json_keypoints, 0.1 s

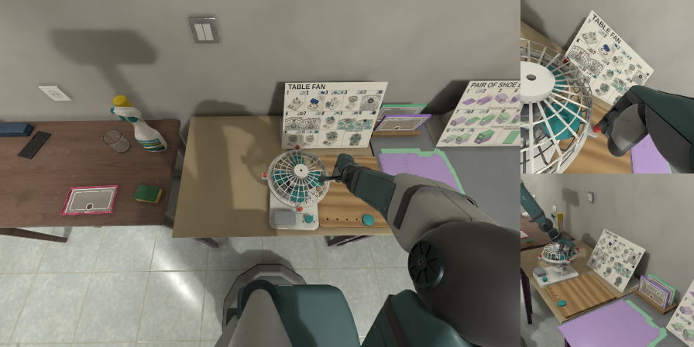R 211 552 197, 0 1 -100, 29 96 1, 0, tips 21 44 80, 18 48 125, 6 44 74. Base. Head 90 65. Camera -60 233 885, 0 42 -91, 100 0 0
{"arm": {"points": [211.1, 550.7, 317.1, 208.4, 542.8, 197.0, 214.2, 562.0, 197.2], "thumb": [20.7, 43.9, 80.5], "index": [17.6, 47.6, 124.5], "middle": [6.3, 43.8, 74.2]}, "base": [0.0, 0.0, 0.000], "head": [1.570, 1.134]}

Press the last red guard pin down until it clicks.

{"arm": {"points": [210.2, 548.7, 305.5, 207.4, 539.9, 185.4, 213.3, 559.1, 185.6], "thumb": [20.7, 44.0, 80.6], "index": [17.4, 47.9, 124.1], "middle": [6.3, 43.8, 74.1]}, "base": [-0.2, 0.0, 0.000]}
